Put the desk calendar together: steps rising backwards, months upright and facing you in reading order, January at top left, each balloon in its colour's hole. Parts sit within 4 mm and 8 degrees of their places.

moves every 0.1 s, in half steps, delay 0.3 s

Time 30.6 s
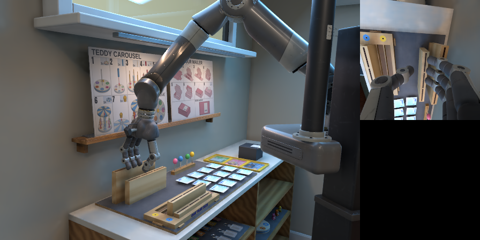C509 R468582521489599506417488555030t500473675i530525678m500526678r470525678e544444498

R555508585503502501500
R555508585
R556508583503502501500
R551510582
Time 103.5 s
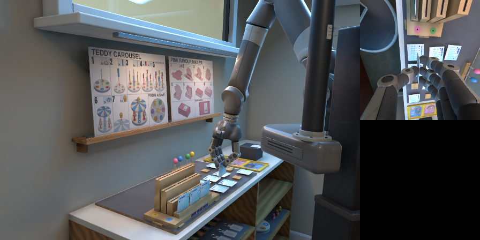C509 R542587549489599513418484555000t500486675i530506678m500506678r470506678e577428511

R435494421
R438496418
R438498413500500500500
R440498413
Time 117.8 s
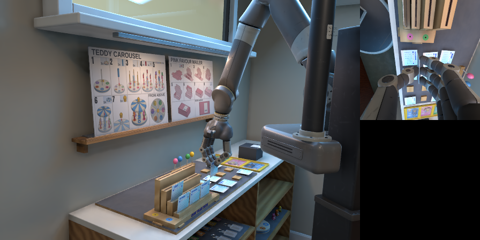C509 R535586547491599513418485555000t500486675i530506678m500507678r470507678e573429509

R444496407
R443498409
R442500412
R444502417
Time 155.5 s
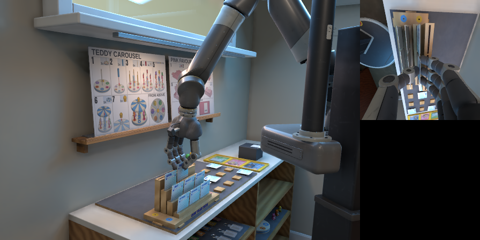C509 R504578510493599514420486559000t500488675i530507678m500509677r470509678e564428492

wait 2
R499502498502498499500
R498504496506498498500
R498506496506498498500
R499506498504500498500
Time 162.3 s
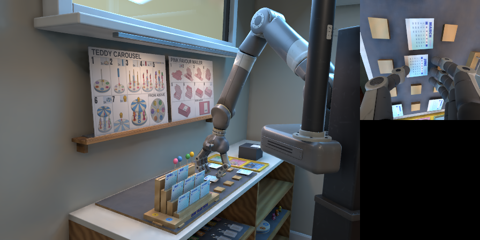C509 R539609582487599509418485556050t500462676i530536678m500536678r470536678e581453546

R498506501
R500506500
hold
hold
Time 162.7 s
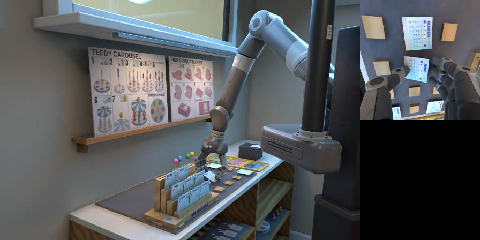C509 R538610583487599509418485556050t500462676i530536678m500536678r470536678e580454547

R502502499501500502500i500497500m500497500r500496500
R504500498i500489500m500488500r500488500
R505500496502500504500i500488500r500487500
R507502495i500488500m500488500r500487500
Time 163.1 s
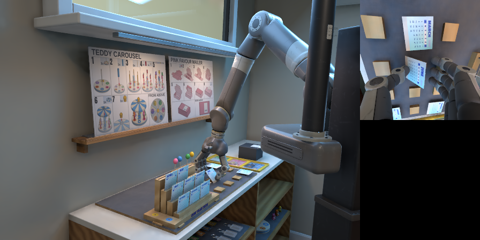C509 R538611583487599509418485556051t500462676i530536678m500536678r470535678e580454547

R507500495503500501500t500503500i500501500m500501500r500499499
R507498497503500501500t500507499i500501499m500500499r500500499
R505500496502500504500t500510499i500500499m500499499r500499499
R507500495t500502500i500497500m500497500r500497500
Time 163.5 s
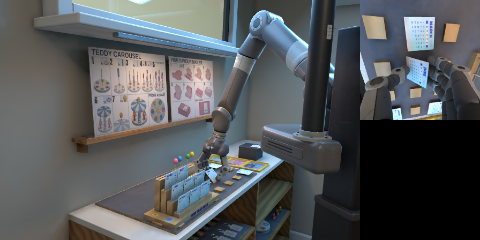C509 R539611582486598510419483555038t500462676i530523678m500523678r470521678e580453547

R507500497501500502500t500508501i500497501m500497501r500496501
R506498498501500502500t500510501i500497501m500497501r500496501
R507496495t500511500i500496500m500495500r500496500
R508492494499500498500t500511500i500495500m500495500r500495500
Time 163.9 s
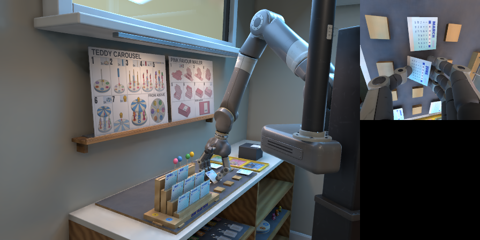C509 R540611581484598511419481555031t500469675i530523677m500523678r470521678e581453547

R510484493498500496500t500505500i500495500m500495500
R509480492498500496500t500505500i500495500m500495500r500496500
R513478490497500497500t500504500i500495500
R515478489496500495500t500503499i500499499m500499499r500498499
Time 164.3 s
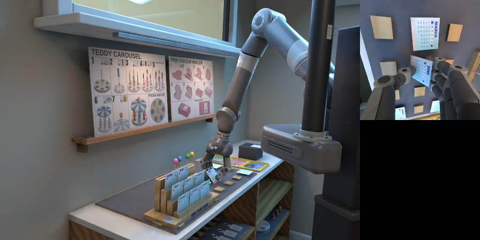C509 R542609580484598511419481555014t500480676i530519678m500518678r470516678e583450545

R516484491t500503500i500497500m500497500r500496500
R512486493t500505500i500495500m500495500r500495500
R508490494i500496500m500496500r500495500
R505494496t500505500i500495500m500495500r500496500
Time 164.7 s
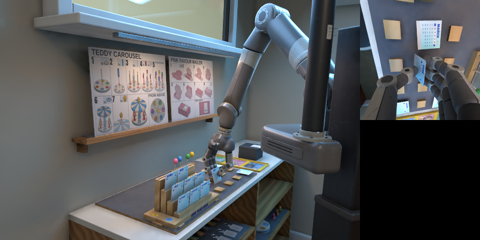C509 R545605578487599509418484556006t500484676i530514678m500514678r470513678e585447543

R500496500t500501500i500499500m500499500r500499500
Rt500503498i500499499m500499499r500498499
R500494500t500506497i500498499m500498499r500497498
R502488499t500507496i500497498m500497498r500496498
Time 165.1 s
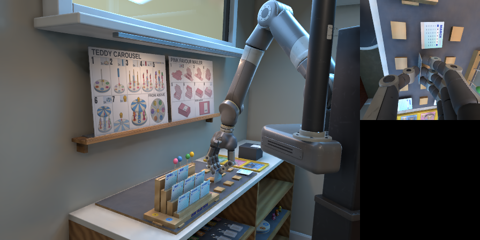C509 R547603577487599509418485556000t500488676i530510678m500510678r470508679e587445542

R500480500t500507497i500496499m500496499
R500478500
R502486499i500496499
R500494500
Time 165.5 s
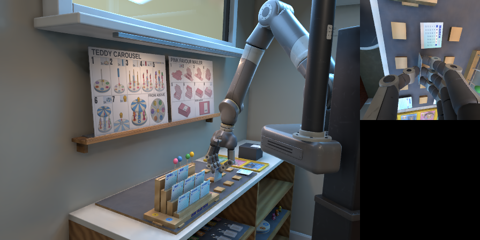C509 R546601577487599509418485556000t500489675i530510678m500509678r470508678e588443541

hold
hold
R497486493
R489470481
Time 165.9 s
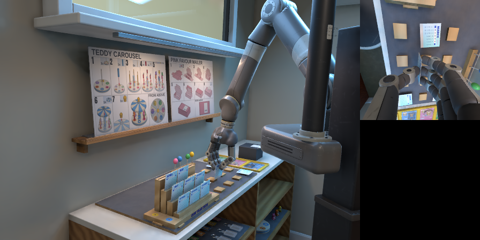C509 R546598577487599509418485556000t500488675i530510678m500509678r470508678e589442540

R474460455501500497500
R459458431502498495500
R450458421501498493500
R449458418501498493500
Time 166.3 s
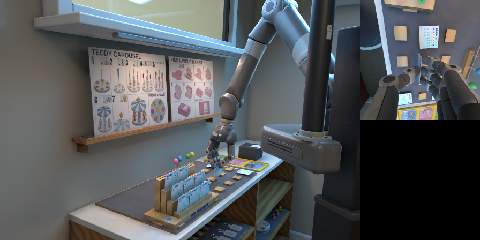C509 R545594574487599509419485556000t500488675i530510678m500509678r470508678e588438534

R451456417501498493500
R449456413501500493500
R447462414501500493500
R445472415
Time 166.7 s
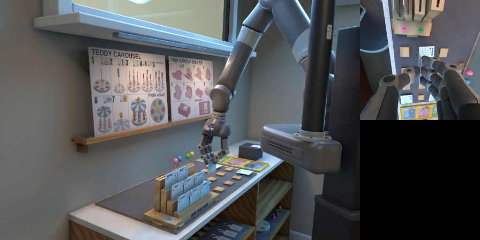C509 R534584556492599510417488554000t500488675i530510678m500509678r470508678e579430517

R444484415499498498500
R448494420
R460504439499500498500
R475510463
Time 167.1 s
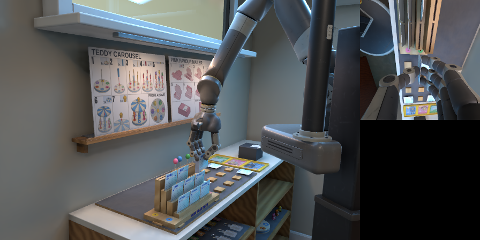C509 R522577537496599511416490554000t500488675i530510678m500509678r470508678e574426504

R487508484500500500500
R496504495
hold
hold
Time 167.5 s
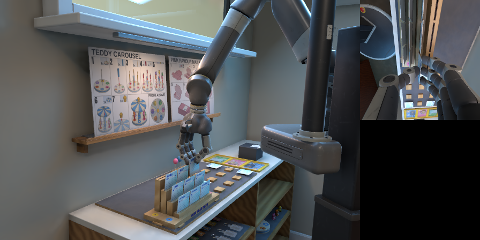C509 R514578525497599512416491554000t500488675i530510678m500509678r470508678e569427500

hold
hold
hold
R499500498502500499500
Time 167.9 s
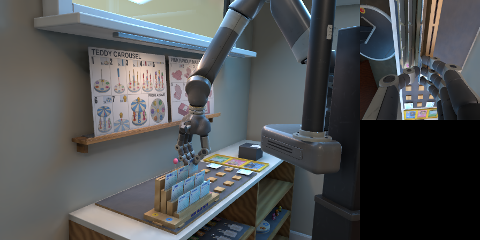C509 R514578525497599512416491554000t500488675i530510678m500509678r470508678e569427500

R498502496503500497500
R498504496502502495500
R499506498503500497500
R500506500
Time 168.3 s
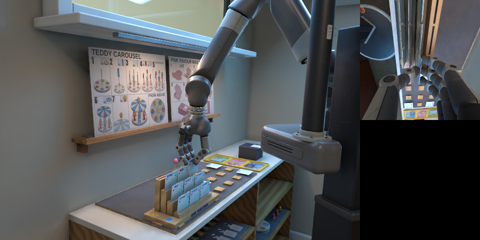C509 R514578525498599513416491554000t500488675i530510678m500509678r470508678e568428500

R499504498
R498504496
R497504497
R499506498498500501500
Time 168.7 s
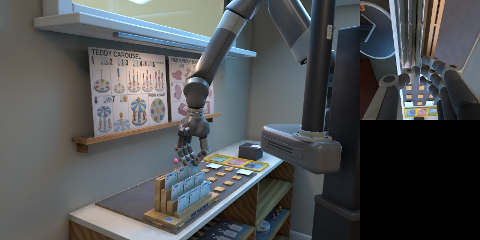C509 R514579524499599514416492554000t500488675i530510678m500509678r470508678e567428499

R501508502493500503500
R500500500500500500500
hold
hold
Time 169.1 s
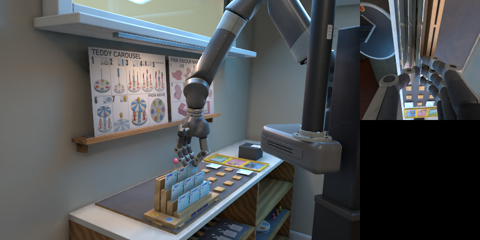C509 R514580524498599512416492554000t500489675i530510678m500509678r470508678e567429501

hold
hold
hold
hold
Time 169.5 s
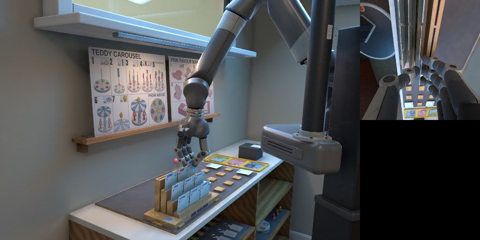C509 R514580524499599513416492554000t500489675i530510678m500509678r470508678e566429499

R502502504496500502500
R505506507492500506500
R506508508490500507500
R505508507488500507500
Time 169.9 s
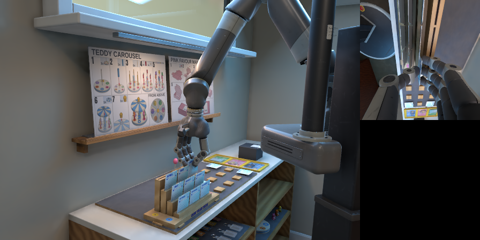C509 R514580524499599512416492554000t500489675i530510678m500509678r470508678e567429500

R504508505490500507500t500506498i500496498m500496498
hold
hold
hold
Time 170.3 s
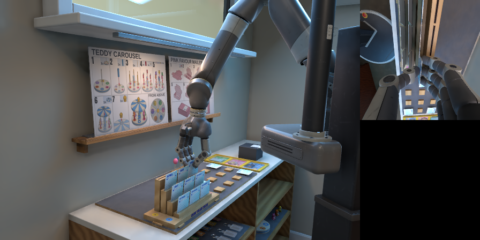C509 R514581526493600505416492554000t500489675i530510678m500509678r470508678e570429507

R500500500
hold
hold
hold
Rt500503499i500497499m500497499r500498499
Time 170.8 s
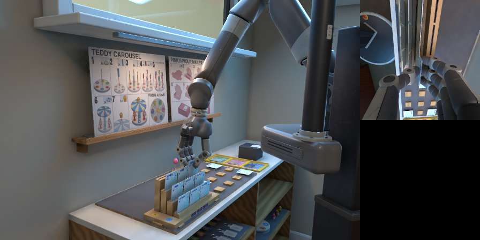C509 R514581526493600504417492554000t500489675i530510678m500509678r470508678e571429507

R502502499t500501500i500499500m500499500r500499500
Rt500499500i500501500m500501500r500501500
R501502497t500497500i500503500m500503500r500503500
Rt500496500i500504500m500504500r500504500
hold
Rm500503500r500504500
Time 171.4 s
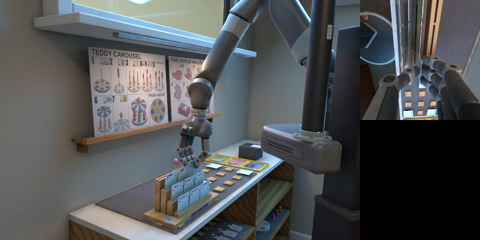C509 R515581526493600504417492554000t500487676i530511678m500510678r470509678e570429507

hold
Rt500499500
Rt500499500m500501500
hold
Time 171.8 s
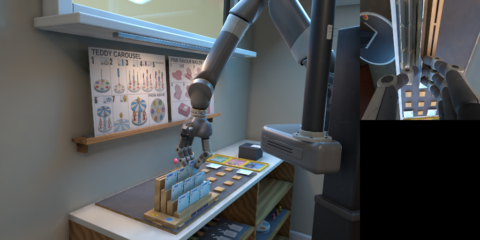C509 R515581525493600504417492554006t500484676i530514678m500514678r470513678e570429507

hold
R500482500
R503466503i500501500
R516458517
R531460537t500496500i500504500m500504500r500504500
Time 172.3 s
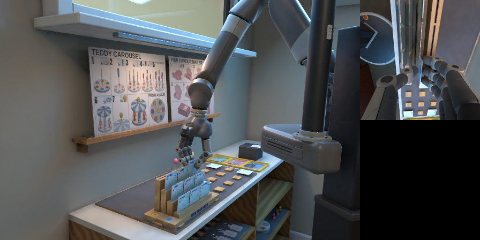C509 R514580525493600504417492554008t500483676i530514678m500515678r470514678e571428506

R548476560501502502500t500487500i500512500m500512500r500513500
R561494576t500480500i500518500m500518500r500518500
R566506582501500502500t500483500i500517500m500517500r500517500
R566512582
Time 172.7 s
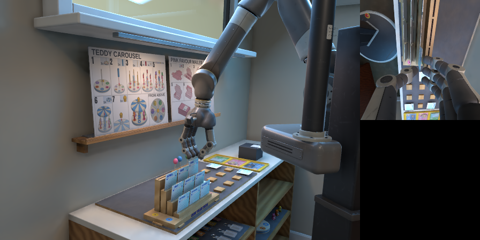C509 R521572533492600505417491555017t500479676i530519678m500519678r470519678e581424506

R566520581503500501500
R566526581
R566530581503502501500
R565532579
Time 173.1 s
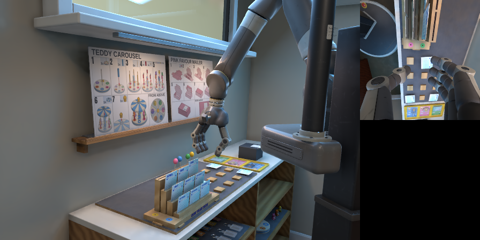C509 R536575551491599506417489555049t500463676i530535678m500535678r470535678e588425514

R565532579501500502500
R565532579501500502500
R565532579503502501500
R562532578503502501500
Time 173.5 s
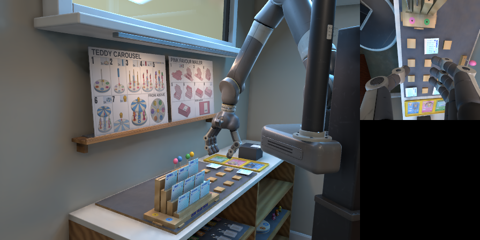C509 R550582569490599506417488555050t500462676i530536678m500536678r470536678e594430526

R562532578503500503500
R565532579
R565532579
R562532578503502501500
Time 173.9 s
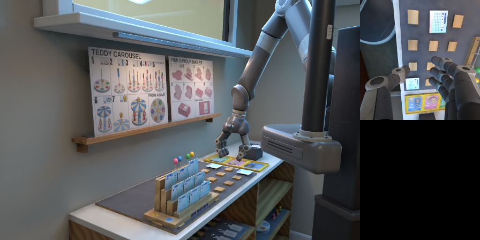C509 R564589586488599507418487555050t500462676i530536678m500536678r470536678e603438538

R557536571
R551542561503500501500
R532542538503500501500
R513536516
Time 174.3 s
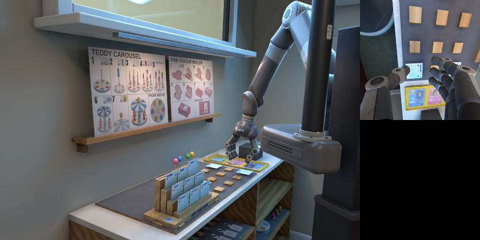C509 R578597603488599508418485556050t500462676i530536678m500536678r470536678e613447548

R503522503
R500508500
hold
hold
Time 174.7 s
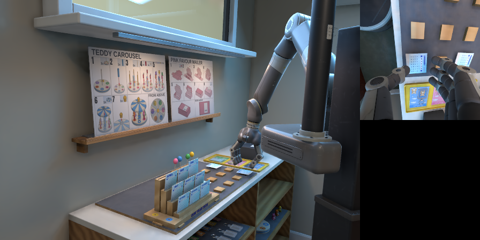C509 R582605609487599508418485556050t500462676i530536678m500536678r470536678e616454554

hold
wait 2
R498512501
R498522501
R498522501
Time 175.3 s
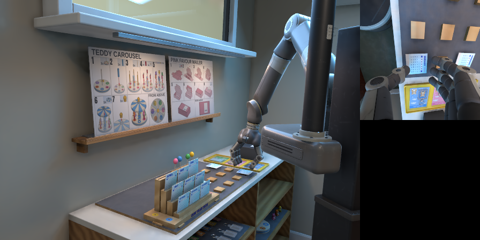C509 R582605609487599509418484556050t500462676i530536678m500536678r470536678e615454554

R498516501
R496508502
R494502502
R494500502
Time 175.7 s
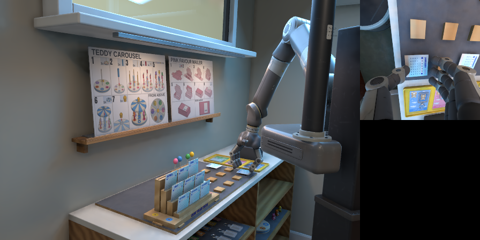C509 R582609609487599509418485556050t500462676i530536678m500536678r470536678e615457556

R495500504
R497504503
R498508501
hold
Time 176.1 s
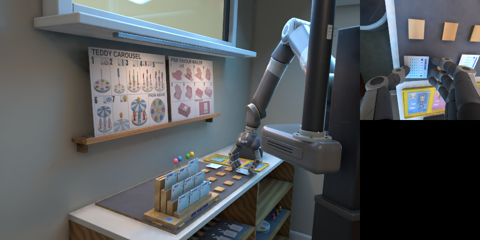C509 R581609610487599509418484556050t500462676i530536678m500536678r470536678e614458556

R500502500
hold
hold
Rt500499500
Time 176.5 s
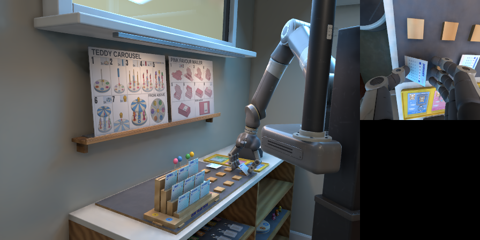C509 R581610610487599509418485556051t500462676i530536678m500536678r470536678e614458557

hold
Ri500496500m500496500r500496500
R502502499501500502500i500488500m500488500r500488500
R506500498i500488500m500488500r500488500
